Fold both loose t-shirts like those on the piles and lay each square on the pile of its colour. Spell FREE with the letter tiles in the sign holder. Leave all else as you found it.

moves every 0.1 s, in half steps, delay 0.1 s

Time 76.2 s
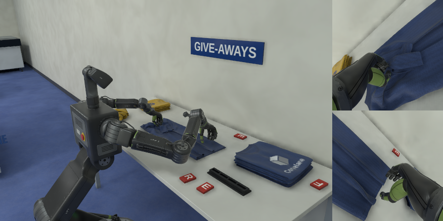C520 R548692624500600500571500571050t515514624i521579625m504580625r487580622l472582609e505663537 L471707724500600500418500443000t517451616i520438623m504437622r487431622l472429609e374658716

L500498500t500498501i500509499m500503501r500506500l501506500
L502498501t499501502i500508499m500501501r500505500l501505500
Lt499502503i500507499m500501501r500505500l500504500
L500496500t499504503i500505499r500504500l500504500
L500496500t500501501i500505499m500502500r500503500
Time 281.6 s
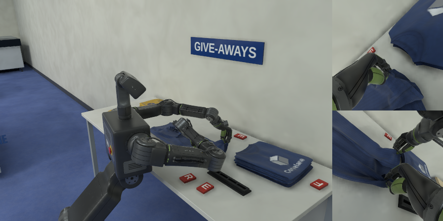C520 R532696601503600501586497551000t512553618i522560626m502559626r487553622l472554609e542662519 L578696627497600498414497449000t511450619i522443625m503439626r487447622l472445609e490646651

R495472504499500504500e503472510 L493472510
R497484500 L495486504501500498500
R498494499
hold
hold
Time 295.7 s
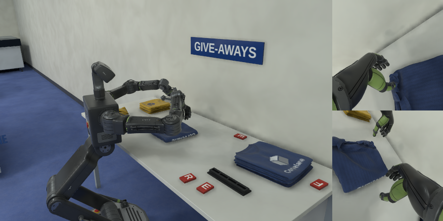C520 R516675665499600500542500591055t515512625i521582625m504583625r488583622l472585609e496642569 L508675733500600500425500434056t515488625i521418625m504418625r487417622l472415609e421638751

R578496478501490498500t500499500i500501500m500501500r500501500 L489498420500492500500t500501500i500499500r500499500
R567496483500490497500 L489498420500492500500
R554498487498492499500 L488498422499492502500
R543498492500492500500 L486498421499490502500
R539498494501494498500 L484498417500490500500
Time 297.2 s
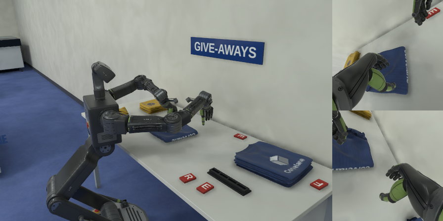C520 R550676659500600501524499597057t515511625i521583625m504583625r488584622l472586609e498643579 L499676675500600501444500417057t514489625i521417625m504417625r487416622l472414609e446621719

hold
R497496500
R496494502 L498498503
hold
L498500503
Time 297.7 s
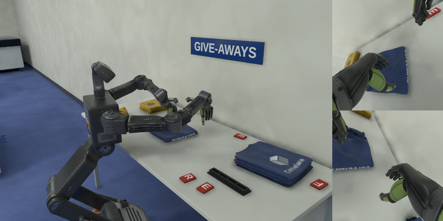C520 R549675659500600500524500597057t515511625i521583625m504583625r488584622l472586609e498643579 L499675676500600500444500417057t514489625i521417625m504417625r487416622l472414609e446621720

hold
hold
hold
B500499503
B501497510
B502494520
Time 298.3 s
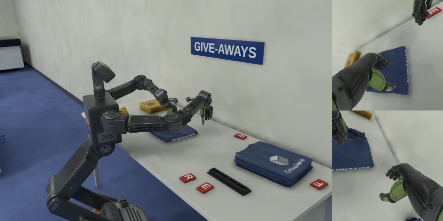C520 R549675660500600500524500597057t515511625i521583625m504583625r488584622l472586609e498643580 L499676676500600500445500417057t514489625i521417625m504417625r487416622l472414609e446621720

R499498502 B502490531
B503487541
B504484550
B505482558
B506480565
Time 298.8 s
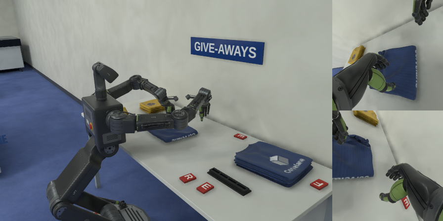C520 R548675677500600500510500600057t514511625i521583625m504583625r488584622l472586609e507643589 L496676687500600500457500410057t514489625i521417625m504417625r487416622l472414609e438621722

B506478571
B507477576
B507476579
B507475580
B507475580
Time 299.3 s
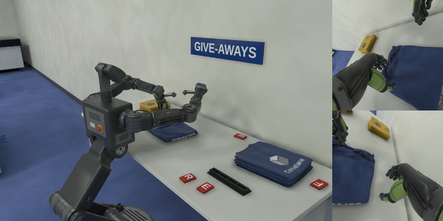C520 R537675710500600500482500598057t514511625i521583625m504583625r488584622l472586609e522643614 L485676705500600500484500401057t514489625i521417625m504417625r487416622l472414609e420621722

B508476579
B507477576
B506478571
B506480565
B505482558
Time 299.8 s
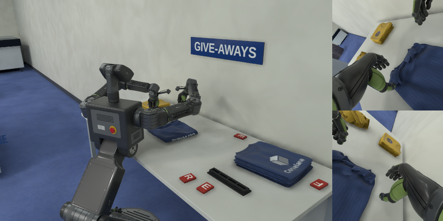C520 R518675739500600500455500589057t514511625i521583625m504583625r488584622l472586609e530643643 L469676719500600500512500401057t514489625i521417625m504417625r487416622l472414609e401621718

B504484550
B503487541
B503490531
B502494521
B501497511
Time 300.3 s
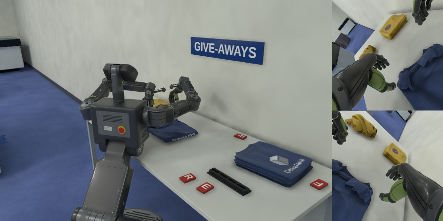C520 R504675752500600500441500581057t515511625i521583625m504583625r488584622l472586609e532642661 L459676725500600500528500404057t514489625i521417625m504417625r487416622l472414609e391621712

hold
hold
hold
hold
hold
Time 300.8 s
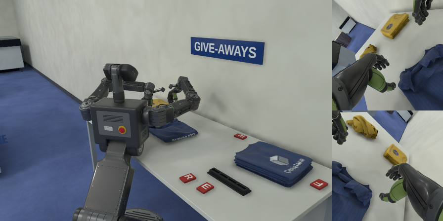C520 R503675753500600500440500580057t514511625i521583625m504583625r488584622l472586609e531643663 L458676725500600500529500404057t514489625i521417625m504417625r487416622l472414609e390621712

hold
hold
R495516496498500499500t500499500i500501500r500501500l501501500 L496516499498500499500t501502500i500499500m500498500r500499500l500498500
R494536498495500496500t500498500i500502500m500501500r500502500l501502500 L492536501496500499500t501503500i500497500m500497500r500497500l501498500
R493552500495502496500 L490550503494498498500l501498500
R491558498495502496500t501498500m500502500l500501500 L490558503495498496500t500503500i500497500m500497500r500497500l500498500
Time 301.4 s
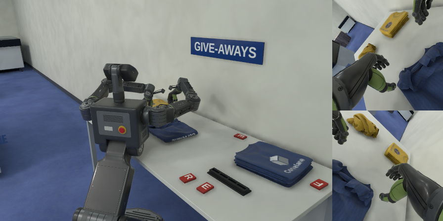C520 R503679753501600499440502580059t514510625i521584625m504584625r488585622l473587609e531644663 L458680726500600499529499404060t515491625i521416625m504416625r487415622l472413609e390624712

R492562497495502496500 L490562503495498496500
R492560497496500495500t500498500i500502500m500502500r500501500l500501500 L492560501494500498500t500503500i500498500m500498500r500498500l500498499
R494556498496500495500 L492554501494500498500t500502500e494528505
R494548498495502496500 L493546502495498496500
R497540498 L496536499497498498500
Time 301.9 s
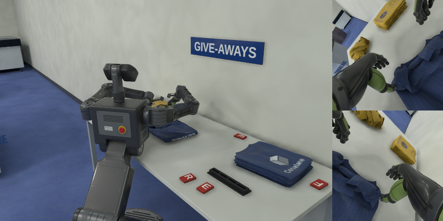C520 R501696753504600494441507581063t515508625i522586625m504586625r488586622l473589609e530651664 L456696726502600493530493405067t515494625i521412625m504412625r487412622l473412609e388633715

R498532499498500499500 L497530498l499497499
R498530499 L498526499498500499500
R498526499500500497500e494506505 L498524499
R498524499e495504504 L498522499498500499500
R497522500498500499500 L498520499
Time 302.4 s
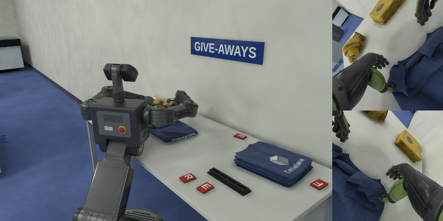C520 R501706753506599492442510581064t515507625i522586625m504586625r488586622l473589609e528655665 L455705727503600491531490405068t515495625i521412625m504412625r487411622l473412610e387638715

R497522498 L498518499498500499500
R497518498498500499500 L498514499
R498512499 L498512499498500499500
R498508499498500499500 L498510499
R498506499t501500500 Lt500499500
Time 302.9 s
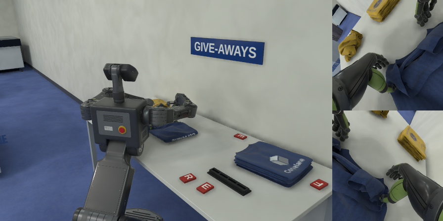C520 R501711753507599491442512581064t514507624i522586625m504586625r488586622l473589609e527657665 L456710727504599489530488405068t515495624i521412625m504412625r487411622l473412610e387641715

hold
hold
Rt502501500
Rt501501500i499499500r500497500l500497500 Li500501500r501503500l499500500
R498500496t501507500i499495500m500498500r500494500l500493500 L498504496t500493500i500504500m500502500r501506500l500504500
R499500494t501505500m500496500r500497500l500498500 L499504494t500495500m500504500r500504500l500501499
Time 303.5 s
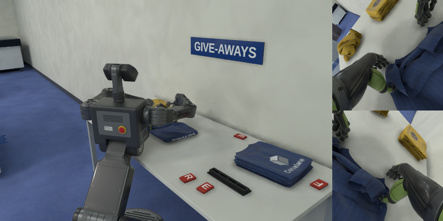C520 R501712753507599490442513580064t514507624i521586625m504586625r488584622l473586610e526657666 L456710727504599488530488405068t515495624i521413625m504412625r488413622l473414610e387642715

R502500494t501513500i500493500r500497500l500497500 Lt501487500i499507500r500504500l500501499
Rt501505500i500497500m500496500l500499500 L499504494t502474497i499513499m501507499r500504500l499500498
R501502496t501508500i500496500r500495500l500494500 L499504494t503461492i499519497m501511498r500505500l499501498
Rt502518498i500491499m500494499r500494500l500495500 L498504496t502469493i500515498m500511499r500507500l499505498
R500502497t501504500i500498500m500499500l500495500 L497504498t501485497i500509499m500509500r500510500l499508499
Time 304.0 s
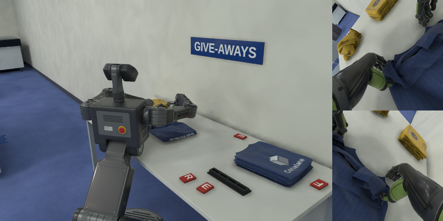C520 R502712752507599490442513581050t514514624i521578625m504581625r488578622l473580610e527657665 L456710725504599488530488405025t516467621i520431623m504424624r488421622l473420610e388642715

R500502497t501514498i500493500m500495500r500495500l500496500 L498504496t500498501m500506500r500509500l500509500
R501502496t502524494i500488498m500492499r500495500l500495500 Lt500505502i500500501m500501500r500504500l500504500
Rt503528492i500485497m500490498 L498504496499500502500t499513503i500495501m500497501r500498500l500498500
R499504494t502519495i500490498m500492499r500494500l500494500 L499504494t498518504i501492501m500495501r500495500l500495500
Rt500505499r500494500l500494500 L500504493i501494501m500498501r500498500l500498500
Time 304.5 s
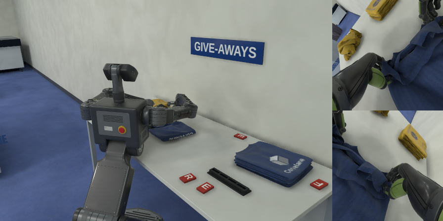C520 R502712751507599490442513581009t517541619i521562623m504570624r488571622l473573610e528657665 L456710725504599488530488406022t516466621i520431625m504428624r488428622l472426609e388642715

R501500496t499495502i500500501m500498500r500497500l500497500 L500502490t499514504i500498501
R502500494t499488504i500504501m500500501r500501500l500501500 L500504490t500507502i500502500m500503500r500503500l500503500
Rt499483505i500507501m500502501r500504500l500504500 L499504492t501495500i500504500m500502500r500505500l500505500
R504500495t499488504i500504501r500500499l500500499 L499506492t502482496i500509498m500504499
R504500495t499490503m500499501r500499500l500500499 L499506492t503471490i499515496m500507498r500503500l500503500
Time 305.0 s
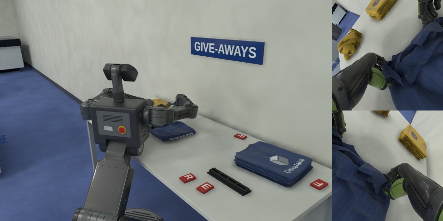C520 R502712751507599490442512580020t516532622i521567624m504569625r488569622l473571610e529658664 L456710724504599488530487406028t515472623i521430625m504429625r488430622l472429609e388642715

R502502494t500500501i500499500m500499500r500496500l500496500 L499506494t504465484i499518494m500510497r500503500l500503500
R502502494t501515496i500493498m501496499r500496500l500496500 Lt503474487i500514495m500509497r500504500l500504500
R502504494t503527490i500486496m501492497 L498504496t503479489i500515495m500508498r500504500l500504500
R501502496t505536481i499480493m501489496r500498500l500498500 L500502493t503481490m500508498r500503500
R501500496t504528484i499483494m500490497r500497500l500498500 L500502493t504478488i499519494m500510497r500503500l500503500
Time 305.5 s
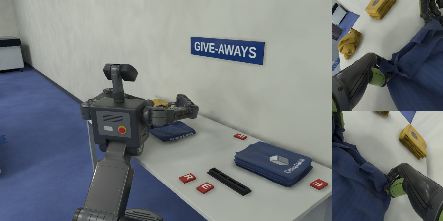C520 R503712750507599490442512581002t516545619i521560623m505563623r488564622l472566609e529658663 L457710723504599489530488406004t516454619i521437624m504435624r488436622l472434609e389642715

R501500496i499482493m500492498l500497500 L500504493t504477487
R502502494t505524486i500480493m500493498r500497500l500497500 L500504493t504475486i499521493m501511497r500502500l500502500
Rt505525485i500479492m500492497r500497500l500497500 L500504490t504473484i499523491m501512496r500502500l500502500
R502502494t505526484i500478491m500491497r500497500l500497500 Lt504472484r500502500l501502500
R502502494i500477491r500497500l500497500 L502504491t504471482i497524490m501513495r500503500l501502500
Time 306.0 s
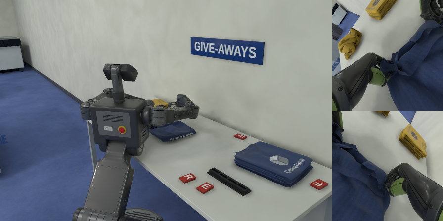C520 R503712749507599490442512580000t516549619i520561624m504559623r488559622l472561609e530658662 L457710722504599489531488406003t517454619i524437625m504436625r488439622l472438609e389642715

R504502495t505527483i500476490m501491496l500497500 L502504491l500502500
R504502495m501491496r500498500 L502506491i496525490
R502502494t504526483m501490496r500498500l500498500 L500506493
Ri494477489r500498500 Lt503471482m500514495l500501500
Lt502470481r500501500
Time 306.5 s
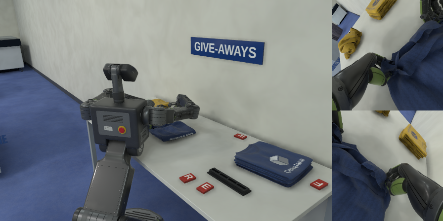C520 R504712748507599490442512580000t516552618i525560625m504558623r488556622l472557609e531658662 L457710722504599489531488406002t519454620i528438625m505436625r488442622l472440609e390642715

Ri495475489l500499500 Lm499515494l500501500
Rm501489496 Lr500501500
Rr500499500
Rt506526483 Lt502469481
Rm501489495l500499500
Rt506527482i495474488r500499500 L499504494i491524490r500501500l500501500
R502496497m501488495 L500500493m501516493
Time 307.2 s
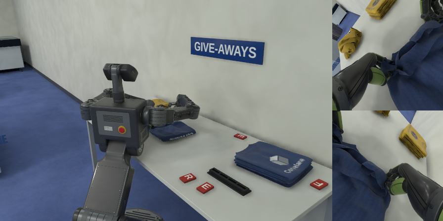C520 R504712748507599490442512581000t515552619i524560625m504558624r488554622l472556609e531658662 L457710722504599489531488406002t519454620i529438625m503436626r488443622l472441609e390642715

R502490497r500499500 L500494493
R501484496e501498498 L500486493t503469480i491525489e503486500
R501478496r500499500l500499500e504488498 L499480494r500501499
R499476494 L501476496t502468480
R499472494 L499474494i487521491r500501500l500501500
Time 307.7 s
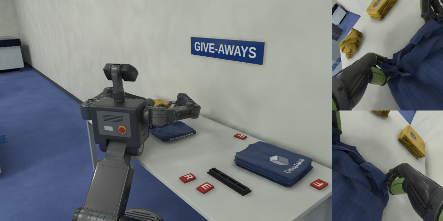C520 R505709748507599490442512581000t515552619i524560626m504558624r488553622l472555609e532657661 L458707721504599488530488406001t519454620i532441625m503436626r488444621l472442609e390640715

R501464496503500502500 L499468494504502501500m501517493
R504458495506500505500 L500462493507502500500i493525489
R504452491506500505500 L504454488509502502500t508469480i501528488
R507446490506500505500 L503450485508502503500i503528488
R506444492506500505500 L503450485508502503500r500501500
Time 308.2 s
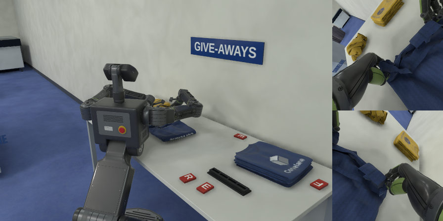C520 R506699747504600494442507581000t515552619i524560626m504558624r488553622l472554609e535653659 L458698719502600493529493405000t514452620i521437626m503437626r488445622l472443609e391635714

R506448492506500505500 L502452487508502503500l501501500e510468493
R503456492506500505500 L501460488506504502500e508470493
R502464494508500503500t506528481 L500470490506502502500
R500480497 L499482494
L497494498503500500500
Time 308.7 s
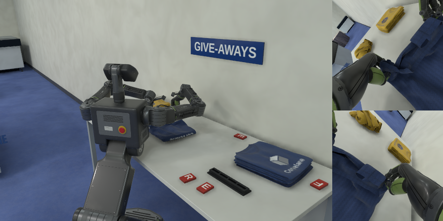C520 R507688746500600500442500581000t515552619i524560626m504558624r488553622l472554609e539650655 L459687716500600499527499404000t514452620i522437626m503437626r488446622l473444609e394628712

L497498500
hold
Rm501488494
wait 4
R497496498 L497494498
R497486498e500482500 L497484498e500486500
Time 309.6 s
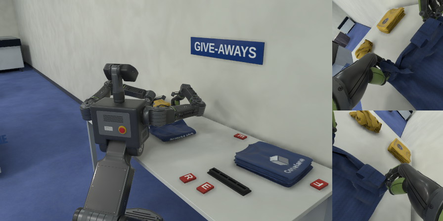C520 R507688746500600500442500581000t515552619i524560626m503558624r488553622l472554609e539650655 L459687716500600500527500404000t514452620i522437626m503437626r488446622l473444609e394627712

R498470499e499466502 L498470499e500472500
R498454499e499458502 L498456499e500460500
R497446498e498456503 L498448499e500456500
R497442498e498454503 L496444499e498452499
R497454498e498460503 L496454499e500458500
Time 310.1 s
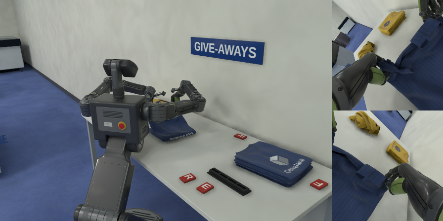C520 R507679746500600500442500581000t515552619i524560626m503558624r488553622l472554609e539641655 L459678716500600500527500404000t514452620i522437626m503437626r488446622l473444609e394619712

R497458498e498460503 L497458498e500460500
R498458499e498460503 L498460499e502462501
R498456499e498458503 L498458499e502460501
R497454498e498456503 L497454498e500456500
R497454498e498456503 L497456498e500458500
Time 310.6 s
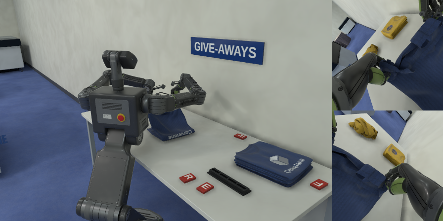C520 R507667746500600500442500581000t515552619i524560626m503558624r488553622l472554609e539630655 L459667716500600500527500404000t514452620i522437626m503437626r488446622l473444609e394608712

R497456498e498458503 L497458498e500460500
R498460499e498462503 L498460499e500462500
R498468499e498468503 L498468499e502468501
R497482498e498480503 L497482498e502480501
L497494498
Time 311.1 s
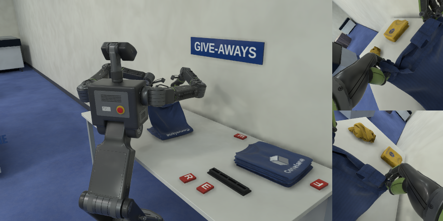C520 R507657746500600500442500581000t515552619i524560626m503558624r488553622l472554609e539619655 L459656716500600500527500404000t514452620i522437626m503437626r488446622l473444609e394597712

hold
hold
hold
hold
R498496499
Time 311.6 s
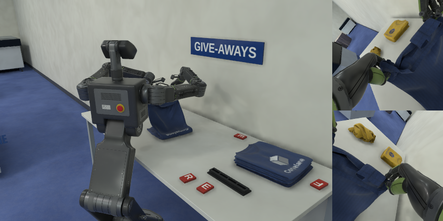C520 R507656746500600500442500581000t515552619i524560626m503558624r488553622l472554609e539618655 L459656716500600500527500404000t514452620i522437626m503437626r488446622l473444609e394596712

hold
hold
R505488486 L505490486e513482492
R512480474 L512480474e523466485
R520472463 L520474463e530468483
